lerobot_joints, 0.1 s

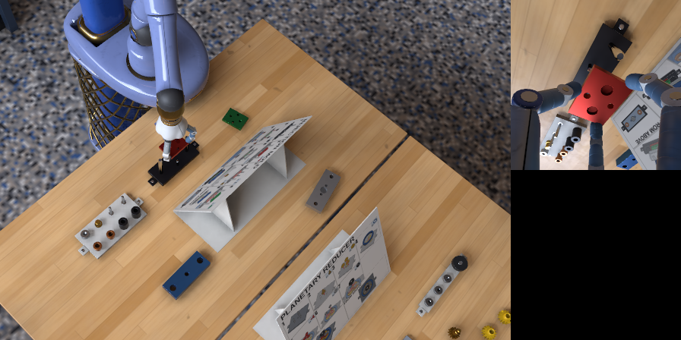R joints 11 9 -22 131 6 41 -37, 336 -171 134, 0 0 -100, 100 0 0, 66, tips 0 -28 146, 41 24 146, -41 25 146. Torso joints 579. Base. Camera 967 -740 1734, -22 38 -90, 73 67 11
{"j1.pos": 11.0, "j2.pos": 9.0, "j3.pos": -22.3, "j4.pos": 130.9, "j5.pos": 5.5, "j6.pos": 40.8, "j7.pos": -37.1, "grip.pos": 47, "thumb_x.pos": 0.0, "thumb_y.pos": -27.9, "thumb_z.pos": 145.5, "index_x.pos": 41.1, "index_y.pos": 24.0, "index_z.pos": 146.5, "middle_x.pos": -41.2, "middle_y.pos": 24.5, "middle_z.pos": 146.5, "t1.pos": 578.9, "forward.pos": 0.0, "left.pos": 0.0, "turn_left.pos": 0.0}

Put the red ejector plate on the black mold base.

{"j1.pos": 12.3, "j2.pos": 13.2, "j3.pos": -21.3, "j4.pos": 133.4, "j5.pos": 8.7, "j6.pos": 33.8, "j7.pos": -39.7, "grip.pos": 36, "thumb_x.pos": 0.0, "thumb_y.pos": -22.2, "thumb_z.pos": 143.7, "index_x.pos": 20.1, "index_y.pos": 19.0, "index_z.pos": 142.5, "middle_x.pos": -20.2, "middle_y.pos": 19.5, "middle_z.pos": 142.5, "t1.pos": 578.8, "forward.pos": 0.0, "left.pos": 0.1, "turn_left.pos": 0.0}
